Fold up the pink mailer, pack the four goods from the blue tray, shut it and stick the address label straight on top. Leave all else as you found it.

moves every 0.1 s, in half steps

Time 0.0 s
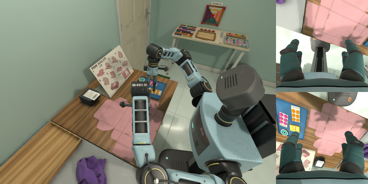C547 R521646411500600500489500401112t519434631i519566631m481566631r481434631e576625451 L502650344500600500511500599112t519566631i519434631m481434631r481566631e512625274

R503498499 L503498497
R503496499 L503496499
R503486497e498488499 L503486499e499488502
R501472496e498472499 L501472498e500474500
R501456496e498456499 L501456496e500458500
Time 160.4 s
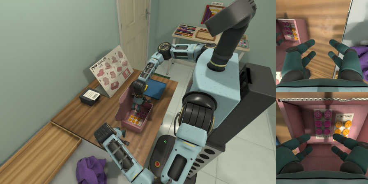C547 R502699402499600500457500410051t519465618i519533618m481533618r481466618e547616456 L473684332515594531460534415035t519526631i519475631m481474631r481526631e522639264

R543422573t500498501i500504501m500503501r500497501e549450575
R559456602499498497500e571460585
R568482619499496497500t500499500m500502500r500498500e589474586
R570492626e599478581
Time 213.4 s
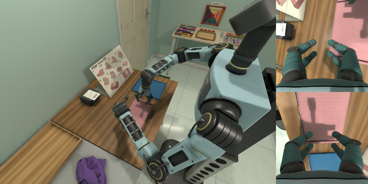C547 R510688409492600496410495542044t519471631i519531631m481532631r481469631e576622456 L471682382486582555590534472029t518522631i519478631m481478631r481523632e524649291

R505496575505500491500t500512500i500488500m500487500r500512500 L430480553468488540500
R505494575505500491500t500505500i500489500m500488500r500511500 L430482553470488541500
R504494577504500493500t500504500i500494500m500494500r500505500 L430482553468490540500
R505494575504500493500i500498499m500498499 L430482553468490540500
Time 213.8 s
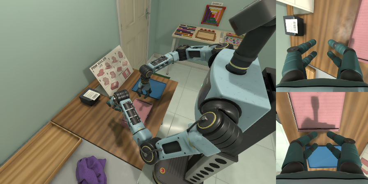C547 R510687422497600498409498542021t519481631i519519631m481519632r481481631e578620459 L458679390464585538582548470029t518522631i519478631m481478631r481523632e517644304

R503496573504498493500t500506499i500494498m500493498r500506498 L435482550470490539500
R505496550t500501500i500499500m500499500r500501500 L455486535478494528500
R504498527t500503499i500494499m500494499r500506499 L477490518488496517500
Rt500498501i500501501m500501501r500499501
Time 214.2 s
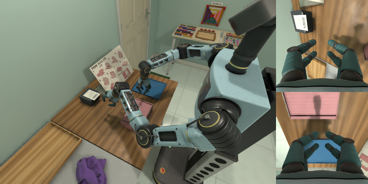C547 R510687432500600500409500541015t519485631i519516630m481516631r481484631e580618461 L449677397449583524575556465029t518522631i519478631m481478631r481523632e514639316

Rt500498500
R501498498
Rm500501500r500499500
B503499500
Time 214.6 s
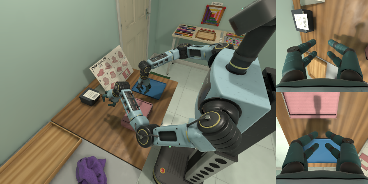C547 R510686432500600500409500541017t519483631i519517631m481516631r481483631e580618461 L449677397448582524574557465029t518522631i519478631m481478631r481523632e514639316

B511496499
B523492499
B535489499
B543487498
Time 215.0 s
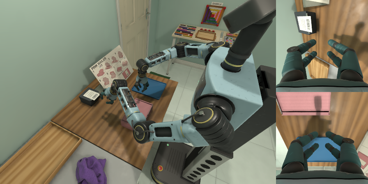C547 R505686438500600500409500542018t519483631i519517631m481517631r481483631e574618467 L443676403448582524574558465029t518522631i519478631m481478631r481523632e507638323

B546485498
B546485498
B542486498
B535489498
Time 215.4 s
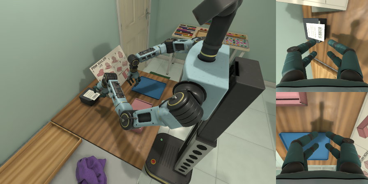C547 R490687453500600500409500542018t519483631i519517631m481517631r481483631e560618481 L428677418448582524574557465029t518522631i519478631m481478631r481523632e492639337

B524492499
B512497500
R504496493
hold
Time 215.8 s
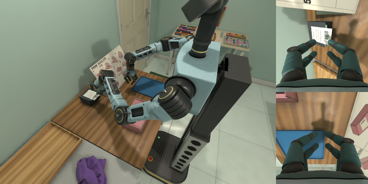C547 R485687458500600500409500542018t519483631i519517631m481517631r481483631e555618486 L423677423448582524574557465029t518522631i519478631m481478631r481523632e487639341

hold
hold
hold
hold
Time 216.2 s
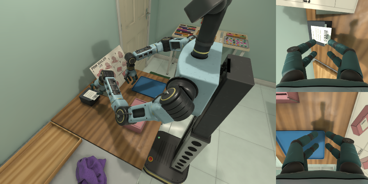C547 R485687457500600500409500542018t519483631i519517631m481517631r481483631e555618485 L423677423448582524574557465029t518522631i519478631m481478631r481523632e487639341

hold
hold
L506516496506500513500
L508536496511500525500
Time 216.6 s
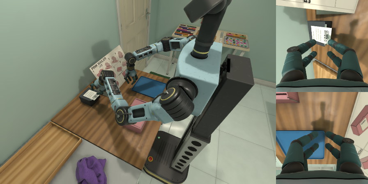C547 R485686457500600500409500542018t519483631i519517631m481517631r481483631e555618485 L424677423447581525573558465029t518522631i519478631m481478631r481523632e488639341

L510552495516500533500
L511554493519500538500
L513556494519500538500
L515556494519502538500
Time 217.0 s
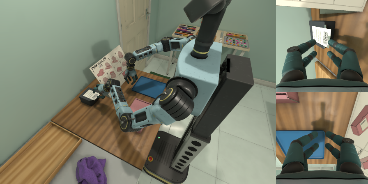C547 R485686457500600500409500542018t519483631i519517631m481517631r481483631e555618485 L424685422432567531560575472029t518522631i519477631m481478631r481523632e493646335

L514558496519502538500
L509558497519502538500
L494558504519502538500
L482554511516502533500
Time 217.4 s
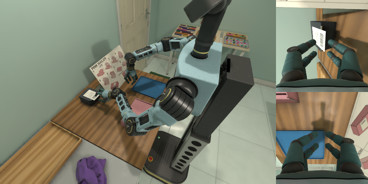C547 R485686457500600500409500542018t519483631i519517631m481517631r481483631e555618485 L425694422420547537543588480029t518522631i519477631m481478631r481523632e500650334

L476540515511502523500
L474522515
L472506514
L473500512
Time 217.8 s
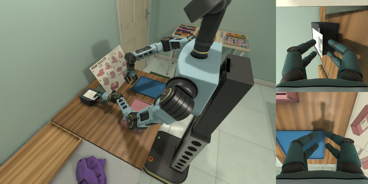C547 R485687457500600500409500542018t519483631i519517631m481517631r481483631e555618485 L420699425416537540534593484029t518522631i519477631m481478631r481523632e500649341

L480498508
hold
hold
hold
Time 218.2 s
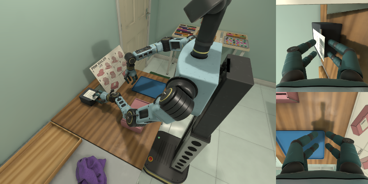C547 R485686457500600500409500542018t519483631i519517631m481517631r481483631e555618485 L417699426416537540534593484029t518522631i519477631m481478631r481523632e499647344

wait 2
Lt500495500i500505500m500505500r500494499
hold
Lt500495500m500505500r500494500
Lt500495500i500505500m500505500r500495500
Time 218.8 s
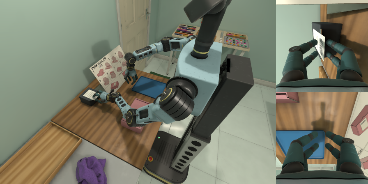C547 R485686457500600500409500542018t519483631i519517631m481517631r481483631e555618485 L417699426416537540534593484020t518518631i519482631m481482631r481517631e499647344

Lt500495500i500505500m500505500r500495500
Lt500495500m500505500r500495500
Lt500495500i500505500m500505500r500495500
Lt500495500i500505500m500505500r500495500
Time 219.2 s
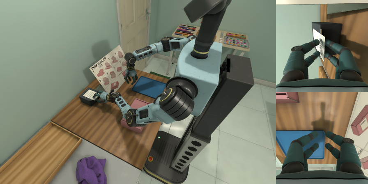C547 R485686457500600500409500542018t519483631i519517631m481517631r481483631e555618485 L417699426416537540534593484009t518511631i519487631m481488631r481512631e499647344

Lt500495500i500505500m500505500r500495500
Lt500495500i500505500m500505500r500495500
Lt500496500i500505500m500505500r500495500
Lt500499500i500501500m500501500r500499500
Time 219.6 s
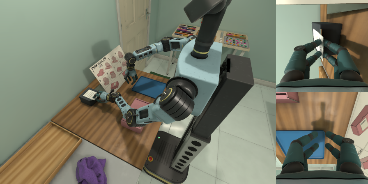C547 R485686457500600500409500542018t519483631i519517631m481517631r481483631e555618485 L418699426416537540534593484000t518506632i519491631m481492632r481507632e499647344

Lt500490494i500516492m500517491r500484491
Lt500480487i500530480m500531479r500470479
Lt500474482i500538470m500539468r500462469
Lm500538469
